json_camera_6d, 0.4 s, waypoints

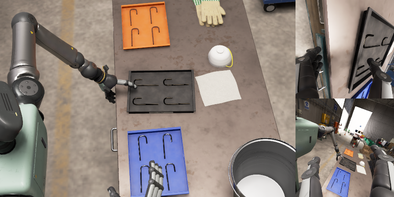R -39 231 1251, -27 -75 61, 85 -48 -22, 126, tips 0 -75 145, 23 74 147, 0 74 147, -23 74 147. L -118 -31 2129, 62 41 67, 78 -37 -50, 120, tips 0 70 145, 23 -68 147, 0 -68 147, -23 -68 147. Camera 1738, -5 -56 -83
{"right": {"position": [-0.039, 0.231, 1.251], "rotation": [-0.455, -0.459, -0.763, 0.850, -0.479, -0.218], "gripper": 0.126, "thumb": [0.000, -0.075, 0.145], "index": [0.023, 0.074, 0.147], "middle": [0.000, 0.074, 0.147], "ring": [-0.023, 0.074, 0.147]}, "left": {"position": [-0.118, -0.031, 2.129], "rotation": [-0.044, -0.830, 0.556, 0.782, -0.375, -0.497], "gripper": 0.120, "thumb": [0.000, 0.070, 0.145], "index": [0.023, -0.068, 0.147], "middle": [0.000, -0.068, 0.147], "ring": [-0.023, -0.068, 0.147]}}

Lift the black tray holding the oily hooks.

{"right": {"position": [-0.039, 0.232, 1.250], "rotation": [-0.456, -0.458, -0.763, 0.850, -0.480, -0.220], "gripper": 0.126, "thumb": [0.000, -0.075, 0.145], "index": [0.023, 0.074, 0.147], "middle": [0.000, 0.074, 0.147], "ring": [-0.023, 0.074, 0.147]}, "left": {"position": [-0.133, -0.020, 2.144], "rotation": [-0.045, -0.831, 0.554, 0.782, -0.375, -0.498], "gripper": 0.120, "thumb": [0.000, 0.070, 0.145], "index": [0.023, -0.068, 0.147], "middle": [0.000, -0.068, 0.147], "ring": [-0.023, -0.068, 0.147]}}
